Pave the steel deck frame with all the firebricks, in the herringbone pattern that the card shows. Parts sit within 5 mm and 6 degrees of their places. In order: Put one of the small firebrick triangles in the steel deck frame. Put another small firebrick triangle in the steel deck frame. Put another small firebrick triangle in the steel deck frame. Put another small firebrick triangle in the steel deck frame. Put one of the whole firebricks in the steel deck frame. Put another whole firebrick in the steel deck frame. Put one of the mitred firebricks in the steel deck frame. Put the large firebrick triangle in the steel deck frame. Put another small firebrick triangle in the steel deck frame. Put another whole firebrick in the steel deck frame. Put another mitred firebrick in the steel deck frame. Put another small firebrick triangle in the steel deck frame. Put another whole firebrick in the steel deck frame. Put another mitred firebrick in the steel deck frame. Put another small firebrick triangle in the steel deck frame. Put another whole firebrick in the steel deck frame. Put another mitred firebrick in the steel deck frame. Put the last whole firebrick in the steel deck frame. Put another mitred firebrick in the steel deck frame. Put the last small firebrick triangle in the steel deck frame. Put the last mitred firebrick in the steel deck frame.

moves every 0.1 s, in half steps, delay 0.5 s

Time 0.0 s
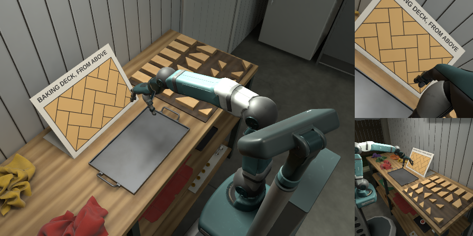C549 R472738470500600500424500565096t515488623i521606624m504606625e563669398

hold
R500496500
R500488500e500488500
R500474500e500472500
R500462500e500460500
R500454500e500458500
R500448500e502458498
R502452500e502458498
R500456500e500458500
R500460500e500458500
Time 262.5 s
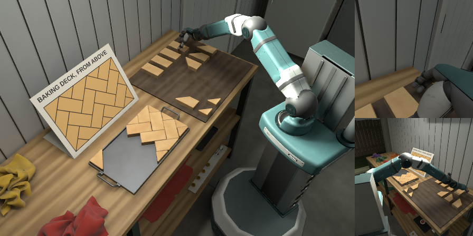C549 R513766613444582508508496600072t515503625i521590625m504590626e581678517

R495498508501462458500
R495498508505458460500t499501500
R497498508509456463500i501499500
R497498508513456465500
R498498506515454467500i501498500
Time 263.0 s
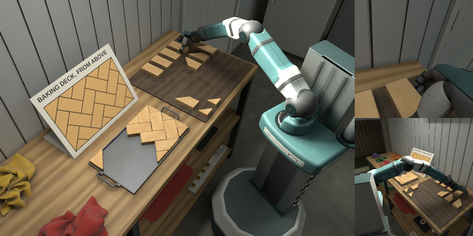C549 R512772614455589502497496600072t516503625i521590625m504590626e580684518

R498500504519454469500t499502499
R496502500520454472500
R494500496522454474500
R495500494524454474500t499502500
R497502494528456476500
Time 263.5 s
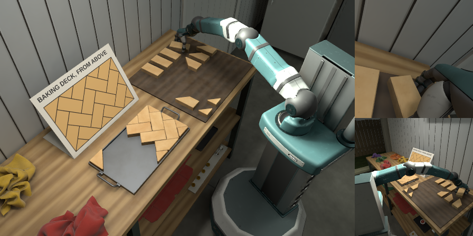C549 R513772616491600498459498591073t516503625i521591625m504590626e578694521

R497502494530458478500i500498501
R497502492532462481500
R499504492527470486500t499501501
R500504494519482492500
R500502498504494496500t499502501i501497500
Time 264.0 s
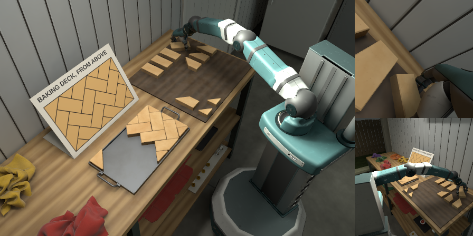C549 R513772617514597518424499565072t515503624i521591625m504590626e576695520

R500502502494506501500
R500502504485514507500i501500500
R500500504481518508500t500506500i500499500m500498499
R500498504483516507500t501510500i499497500m500497499
R500498502488512505500t501511500i499495500m500496499
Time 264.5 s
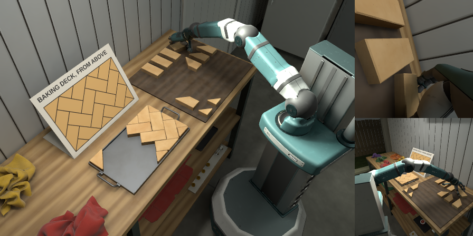C549 R513772617518587546408499539072t515503624i521591626m504590626e576687518

Rt500497500i500502500m500502501
Rt500492500m500503501
Rt500491499
Rt500497500
R500500500500502502500t500503500i500496500m500496500
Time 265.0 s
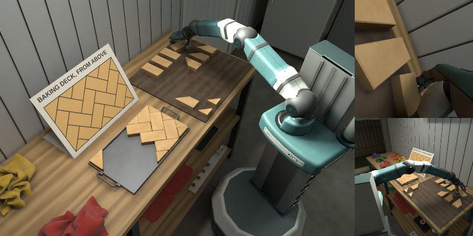C549 R513772617519592534413500549067t515506625i521589626m504588625e576691519

R500500500496508506500t500505500i500496500
R500498502489516509500
R500498504483526515500t500504500i500498500
R500498504478536520500i500498500m500498500
R500498504476542524500m500499500
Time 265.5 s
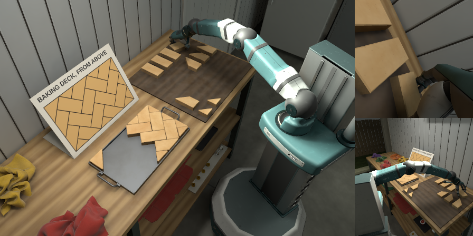C549 R513772617519593531414500551073t515502624i521590626m504590626e576692519

R500500504478540522500t500504500i500498500m500498500
R502500504482532519500t500500499i500500499m500500499
R502500502487524513500t500499500
Ri500501500m500501500
hold
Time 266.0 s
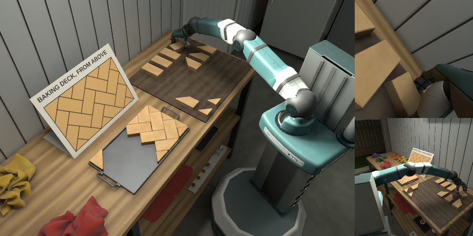C549 R513772617512598517426498567062t515508625i521586626m504585626e576695520

R500500500500500500500
hold
Rt500505500i500495500m500495500
hold
Ri500495500m500495500
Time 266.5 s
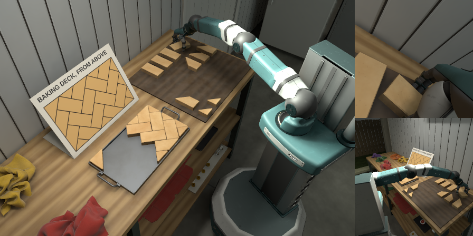C549 R512772617500600501446499584061t515509624i521585625m504585625e576698521

Rt500504500i500495500m500495500
Rt500504500i500495500m500495500
Rt500499500i500495500m500498500
Rt500508499m500498499
Rt501517497i500491498m500495498
R500498498t502525495i500486497m500492498
R500490500
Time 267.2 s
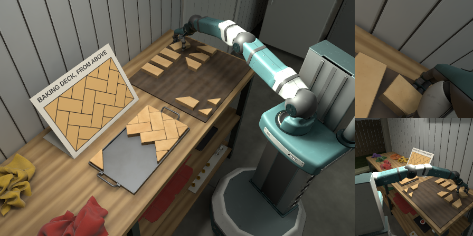C549 R512772617500600501446499584051t515513625i521579625m504579626e576699521

R500482500t501525495i499484497m501490498
R502466500
R502454500
R500450500
R500456500
R500472500
